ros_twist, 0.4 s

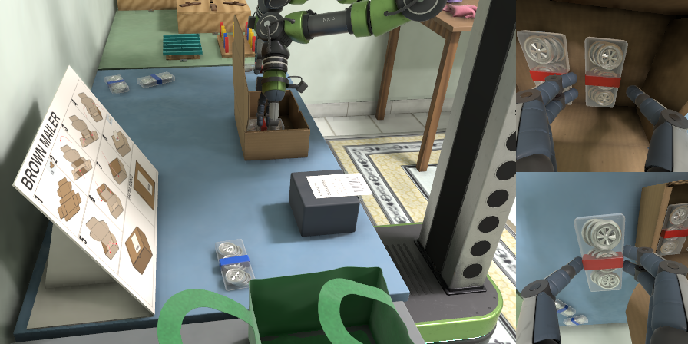R 522 -186 921, 10 0 -99, 0 100 0, 48, tips 0 -31 145, 12 34 146, -12 33 147. L 535 53 844, 10 0 -99, -1 100 0, 64, tips 0 42 145, 12 -40 147, -12 -39 147. Base. Camera 722 1138 1416, -13 -83 -54, -99 14 2

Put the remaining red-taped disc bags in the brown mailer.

right_twist: {linear: {x: -0.001, y: 0.005, z: 0.000}, angular: {x: 0.00, y: 0.00, z: 0.00}}
right_gripper: {position: 0.033}
right_thumb: {thumb_x: 0.000, thumb_y: 0.000, thumb_z: 0.000}
right_index: {index_x: 0.000, index_y: 0.000, index_z: 0.000}
right_middle: {middle_x: 0.000, middle_y: 0.000, middle_z: 0.000}
left_twist: {linear: {x: 0.002, y: 0.018, z: 0.156}, angular: {x: -0.09, y: 0.02, z: -0.08}}
left_gripper: {position: 0.077}
left_thumb: {thumb_x: 0.000, thumb_y: 0.000, thumb_z: 0.000}
left_index: {index_x: 0.000, index_y: 0.000, index_z: 0.000}
left_middle: {middle_x: 0.000, middle_y: -0.002, middle_z: 0.000}
cmd_vel: {linear: {x: 0.000, y: 0.000}, angular: {z: 0.000}}
